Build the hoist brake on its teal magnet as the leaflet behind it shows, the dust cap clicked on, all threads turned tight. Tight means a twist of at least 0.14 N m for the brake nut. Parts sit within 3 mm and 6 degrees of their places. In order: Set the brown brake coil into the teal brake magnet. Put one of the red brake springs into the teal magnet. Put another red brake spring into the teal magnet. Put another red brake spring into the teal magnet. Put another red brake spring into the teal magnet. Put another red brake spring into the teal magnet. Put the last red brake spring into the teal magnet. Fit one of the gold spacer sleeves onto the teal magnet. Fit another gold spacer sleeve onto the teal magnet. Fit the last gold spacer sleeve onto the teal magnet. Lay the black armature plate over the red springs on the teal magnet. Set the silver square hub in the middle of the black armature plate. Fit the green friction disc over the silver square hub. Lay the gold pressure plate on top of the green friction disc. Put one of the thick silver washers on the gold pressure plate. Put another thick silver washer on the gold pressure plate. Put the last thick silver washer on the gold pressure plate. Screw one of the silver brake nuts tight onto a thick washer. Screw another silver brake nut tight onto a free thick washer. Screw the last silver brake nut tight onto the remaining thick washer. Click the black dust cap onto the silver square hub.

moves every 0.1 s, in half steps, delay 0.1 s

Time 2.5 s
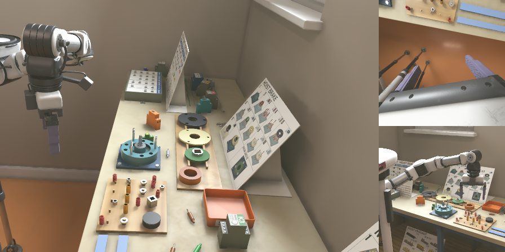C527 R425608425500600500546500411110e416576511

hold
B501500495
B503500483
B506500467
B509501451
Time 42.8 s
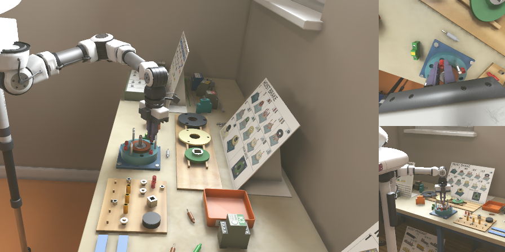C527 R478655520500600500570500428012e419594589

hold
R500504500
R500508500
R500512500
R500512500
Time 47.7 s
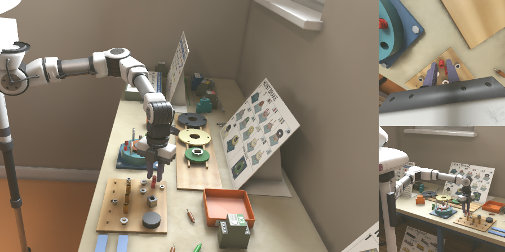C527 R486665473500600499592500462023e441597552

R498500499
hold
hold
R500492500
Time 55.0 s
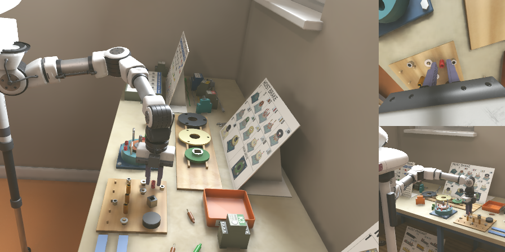C527 R485665467500600500600500495023e443595546

R500500500500500500500
hold
hold
hold
R500492500500500500497
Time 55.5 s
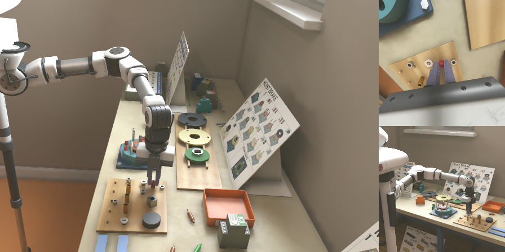C527 R485665467500600500600500495012e443595546

R500478500
R499454502500496500500
R498430504500492500500
R495412513500486500500
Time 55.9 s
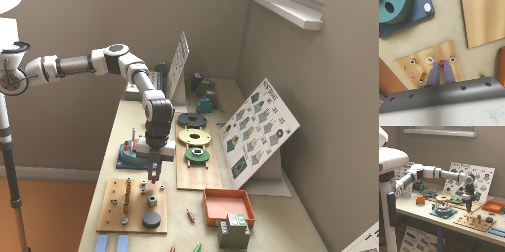C527 R485657467500600500600500498012e442590547

R489404526500484500500
R481414544500484500500
R470434566500484500500e471474564
R463458582500482500500e468496582
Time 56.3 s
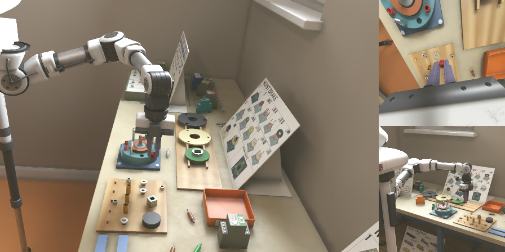C527 R481639476500600500600500509012e436582555

R461482592499482502500
R461506592501482503500
R462526584502484501500
R472550562502488501500
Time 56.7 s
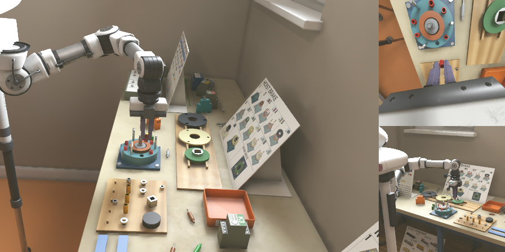C527 R474639494500600500598500522012e428582573

R487576531
R497580507499498502500
R501560498
R501532498
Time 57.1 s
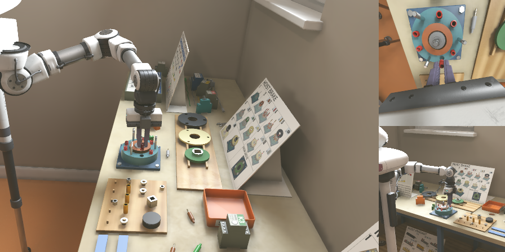C527 R472653498500600499597501525012e427588577

hold
hold
hold
R500504500
R500508500
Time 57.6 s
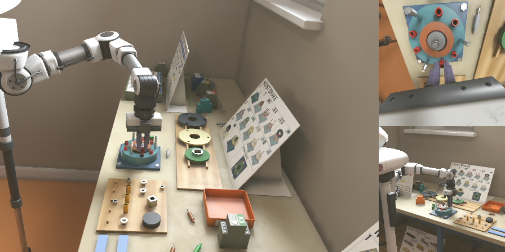C527 R472655498500600499597500525012e428589577

R500512500
R500512500
R500518500
R500520500
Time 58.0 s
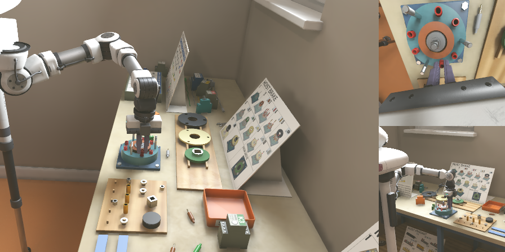C527 R472658498500600499597500524012e428590577

R500514500
hold
R500502500
hold
R500502500501500498506
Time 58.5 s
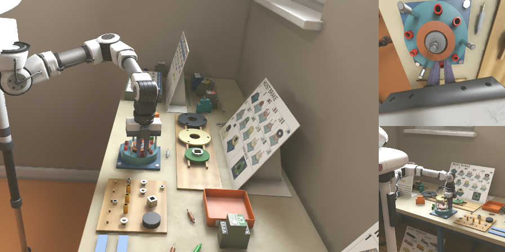C527 R472659498500600499597500524012e428591577

hold
hold
hold
hold
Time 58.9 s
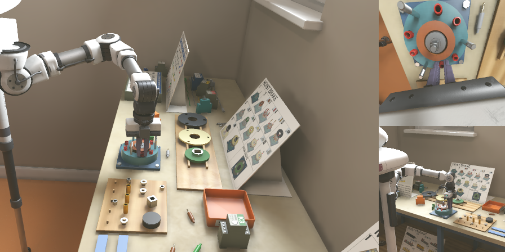C527 R472660498501600500597500524018e428591577

hold
R498496499
R500480500
R500456500
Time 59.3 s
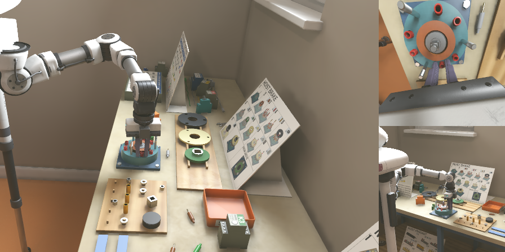C527 R472658498500600500597500524018e428590577

R501426498
R498408488500498500500
R496422453
R491454414499498502505
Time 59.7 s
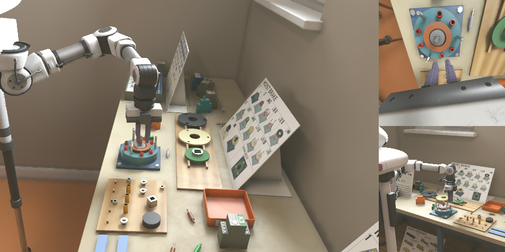C527 R472644496501600500597499525018e427584576

R488482389499496502500
R487498386
R488516389501496498500
R489534393
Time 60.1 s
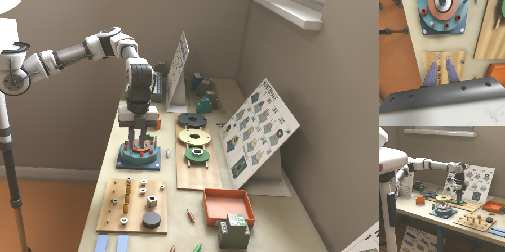C527 R469640474500600500596500527023e434581561

R491562414500498500500
R493580439500498500500
R498574469
R498554488498498499500
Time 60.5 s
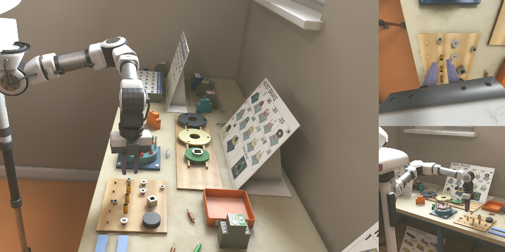C527 R467655458500600501596500529023e441587544

R499528497
hold
hold
hold
R501516503
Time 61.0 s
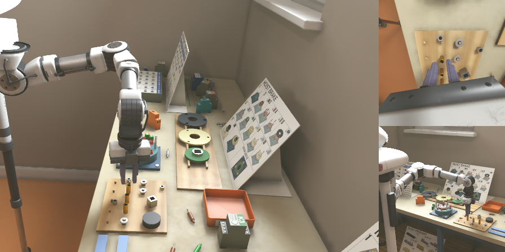C527 R467659457500600500595500530023e442589544

R501532503
R500536500
R499524497
R500512500
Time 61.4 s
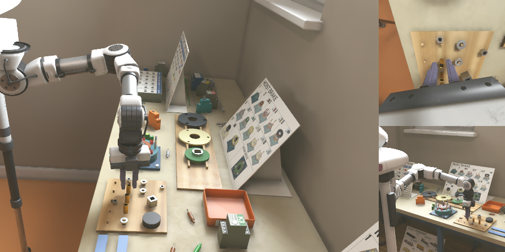C527 R467664457500600500595500530023e442592544

hold
hold
R500500500500500500487
hold
hold
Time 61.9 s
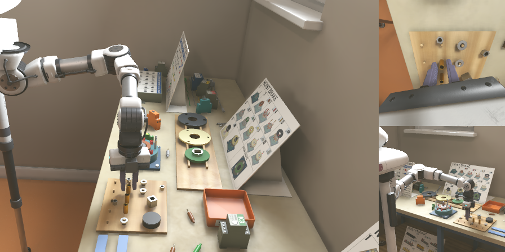C527 R467665458500600500595500530023e443592544

hold
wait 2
R500498500
R500484500
R500462500
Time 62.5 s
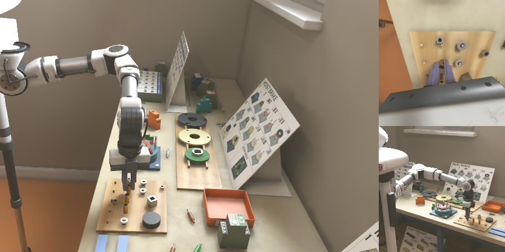C527 R467665458500600500595500530012e442592544

R500432504
R503410512500502500500
R508402532
R514410554499502502500
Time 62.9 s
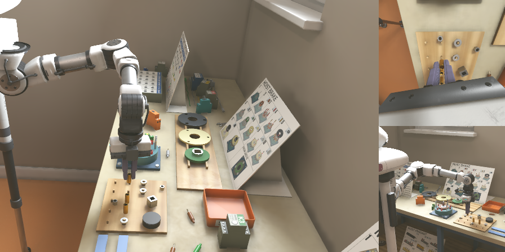C527 R468653459500600500596500529012e441586545

R521432580501502503500
R526456598502504501500
R529478607
R530492610500502500500
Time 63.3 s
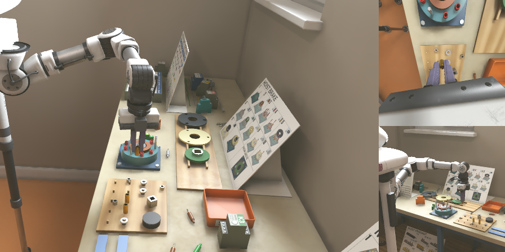C527 R472637476500600500596500527012e433580561

R531498611500502500500
R530502610
R529504607500502500500
R527510600500502500500
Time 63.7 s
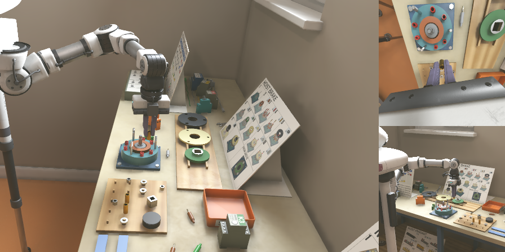C527 R478637496500600500597500526012e428581572

R520520571
R510528537502502501500
R504522510
hold
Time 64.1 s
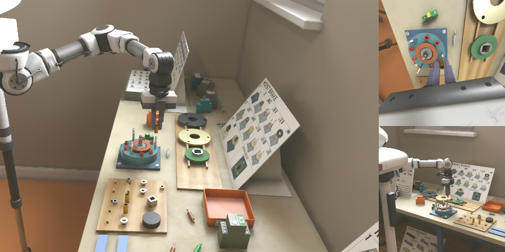C527 R482641512500600500597500524012e423585580

hold
hold
R500504500
R500508500
R498510499
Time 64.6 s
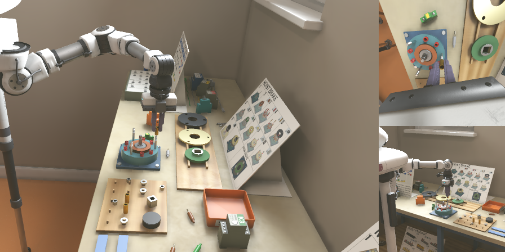C527 R482642512500600500597500524012e424585580

R498514499
R500524500
R500536500
R500540500
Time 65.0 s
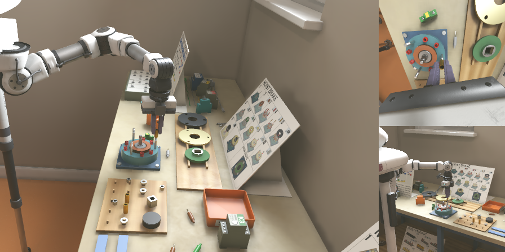C527 R482646512500600500597500524012e424587581

R500542500
R500540500
R500538500
R500524500
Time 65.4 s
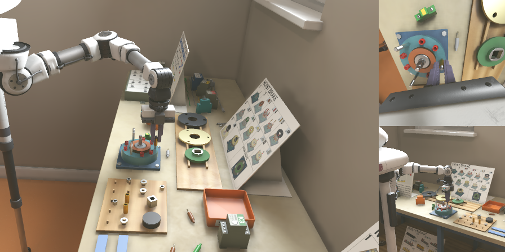C527 R482654511500600500597500524012e425591581

hold
hold
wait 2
R500502500498500499506
hold
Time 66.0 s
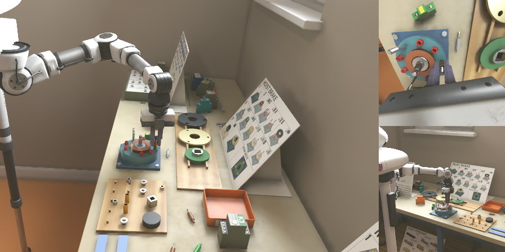C527 R482656511500600500597500524012e425592582

hold
hold
R500490500
R500470500
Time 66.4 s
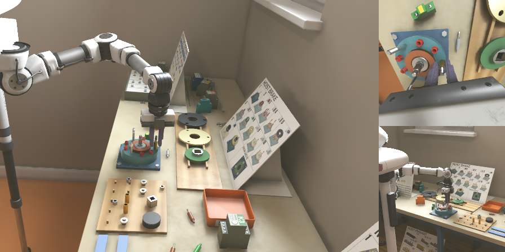C527 R482657511500600499597500524018e425592582

R500444496
R497418486500498500500
R494424458
R487452423
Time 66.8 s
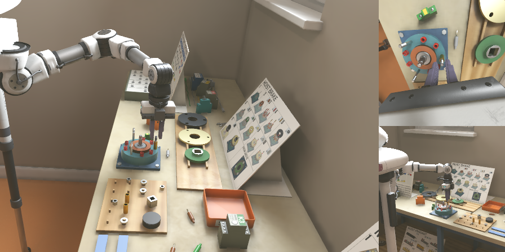C527 R482644510500600499597500525018e425585579

R482484397502498501505
R482496388
R481500386500498500500
R481500386
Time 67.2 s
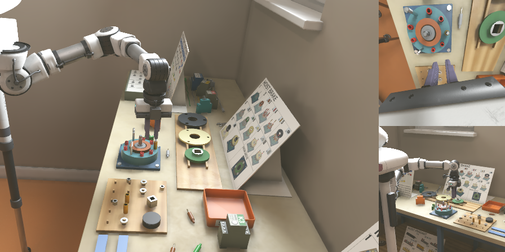C527 R478640489500600500596500526019e433582565

R480500387500498500500
R482500388
R480500387498498499500
R480502387498498499500
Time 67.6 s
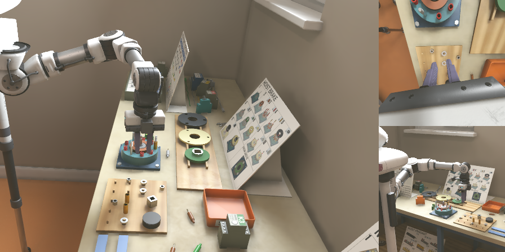C527 R474640466500600500596500527023e439582546

R481512390
R482526393500498500500
R485548407
R490572431
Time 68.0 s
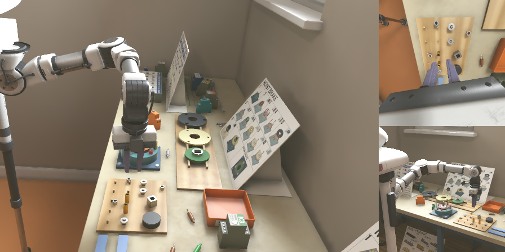C527 R471642446500600500596500529023e442584532

R494578458
R497564481498498499500
R500538496
R500516500
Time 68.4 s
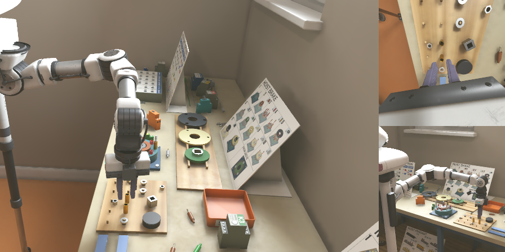C527 R469658436500600500595500530023e444592523

hold
hold
R500516500
R499532502
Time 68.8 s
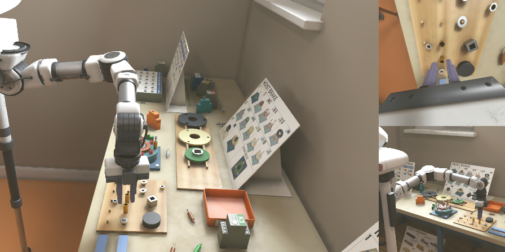C527 R469659436500600500595500530023e444592523

R499536502
R500526500
hold
R500504500
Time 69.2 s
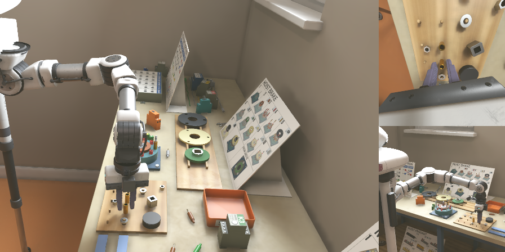C527 R469665436500600500595500530023e445595523

hold
R500500500500500500487
hold
hold
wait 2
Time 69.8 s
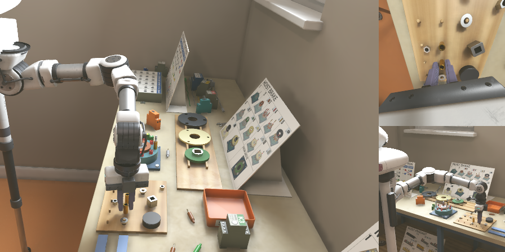C527 R469665436500600500595500530012e445595523

hold
R500492500
R500476500
R501450503
R500424504
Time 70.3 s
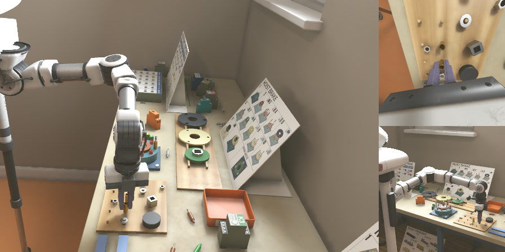C527 R469663436500600500595500530012e444594523

R499408517500502500500
R497404538
R494418565
R490440585500502500500
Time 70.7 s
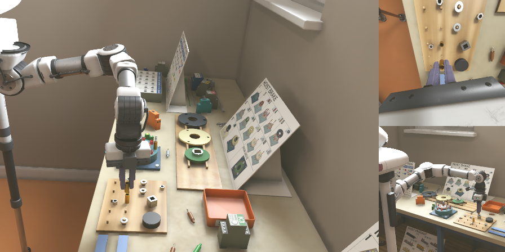C527 R469644441500600499596500529012e442583530

R490464600
R490482606
R488494610502502501500
R488500610
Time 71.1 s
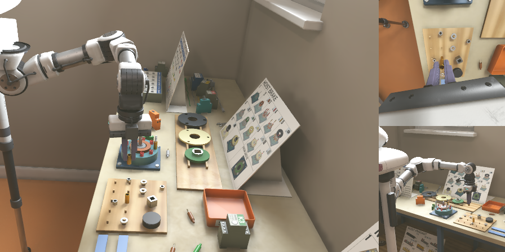C527 R467637462501600499596500528012e437579551

R488500610
R491500609499502502500
R491500609
R490502611
